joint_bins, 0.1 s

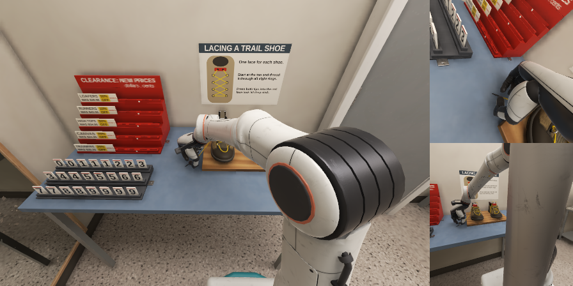R joints -23 10 109 13 30 -38, 590 285 12, -1 0 -100, 79 61 0, 4, tips 24 48 154, 25 85 157, 9 62 105, -14 57 94, -30 55 85. Torso joints 309. Base. Camera 27 159 587, 78 1 -63, 2 -100 0

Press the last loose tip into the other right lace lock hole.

131 131 126 138 133 107 8 128 128 128 128 128 128 128 128 128 128 128 128 128 128 128 128 128 128 128
